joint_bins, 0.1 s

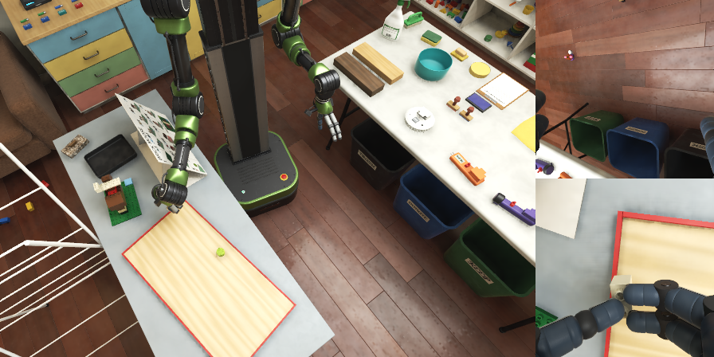R joints 26 9 77 -42 -105 -69, 400 -473 861, -8 -6 -99, 79 61 -10, 0, tips 0 -9 129, 12 8 130, -12 8 130. L joints 3 -24 126 0 -109 0, 370 236 953, 55 3 -84, -83 -5 -55, 126, tips 0 75 145, 12 -74 147, -12 -73 147. Torso joints 759. Base. Camera 1073 -267 2107, -45 14 -88, 37 93 -3

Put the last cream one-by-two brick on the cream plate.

130 125 147 122 124 111 1 128 129 127 128 127 127 128 127 127 128 128 128 128 128 128 255 128 128 128 128 128 128 128 128 128 128 128 128 128
